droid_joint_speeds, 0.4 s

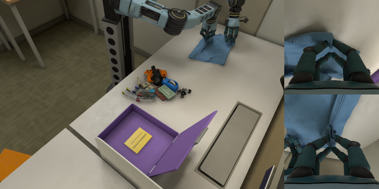R joints 76 1 -92 73 -96 63 64, 452 149 827, 0 36 -93, -99 -12 -5, 0, tips 18 -6 132, 19 10 132, -19 7 132, -19 -7 132. L joints 75 42 -90 75 -89 59 -29, 589 190 806, 18 -30 -94, 46 -82 35, 0, tips 19 6 132, 19 -10 133, -19 -5 132, -19 5 132. Torso joints 652. Base. Camera 586 -1025 1563, -29 57 -77, 89 45 0

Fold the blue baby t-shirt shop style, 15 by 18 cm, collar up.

[0.03, -0.03, 0.00, 0.01, -0.01, 0.03, -0.03, 1.00, 0.000, 0.000, 0.000, 0.000, 0.000, 0.000, 0.000, 0.000, 0.000, 0.000, 0.000, 0.000, 0.00, 0.00, 0.00, 0.00, 0.00, 0.00, 0.00, 1.00, 0.000, 0.000, 0.000, 0.000, 0.000, 0.000, 0.000, 0.000, 0.000, 0.000, 0.000, 0.000, 0.000, 0.000, 0.000, 0.000]
